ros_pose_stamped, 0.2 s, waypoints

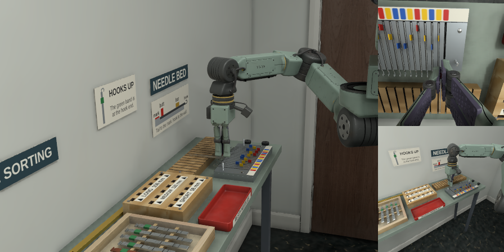R 613 13 71, 1 0 -100, -3 100 0, 1. Base. Camera 220 1232 523, 37 -89 -28, -93 -37 -3
pose: {position: {x: 0.6131, y: 0.0132, z: 0.0711}, orientation: {x: -0.013, y: 1.000, z: 0.000, w: 0.005}}
gripper: {position: 0.0007}
base: {forward: 0.0000, left: 0.0000, turn_left: 0.000}

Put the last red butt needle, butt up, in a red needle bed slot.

pose: {position: {x: 0.5632, y: 0.0171, z: 0.0702}, orientation: {x: -0.013, y: 1.000, z: 0.001, w: 0.001}}
gripper: {position: 0.0000}
base: {forward: 0.0000, left: 0.0001, turn_left: 0.000}
